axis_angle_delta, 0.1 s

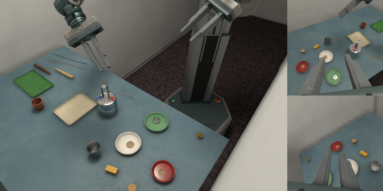R 593 -612 389, 60 49 -63, 28 -87 -41, 18. L 521 -308 470, 24 -71 -66, -90 -43 13, 47. Camera 1180 -471 836, -70 0 -71, 1 100 -1

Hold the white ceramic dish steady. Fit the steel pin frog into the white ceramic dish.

right position: 4.6 -0.7 3.1; rotation: 0.01 0.99 -0.10 10.0
left position: 1.1 -4.6 -0.3; rotation: -0.25 -0.58 -0.78 8.4
